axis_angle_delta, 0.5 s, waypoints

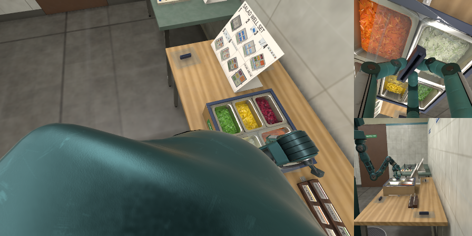R 375 -234 192, 15 2 -99, -55 83 -7, 16, tips 0 -20 151, 13 7 150, -13 7 150. Base. Camera 81 30 782, 35 20 -91, 49 -87 0

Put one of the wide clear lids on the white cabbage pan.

position: 0.1 -0.1 -0.1; gripper: 0.1; thumb: 0.0 1.3 -0.6; index: -0.1 -0.8 -0.2; middle: 0.1 -0.8 -0.2
base: -7.2 -0.6 9.4
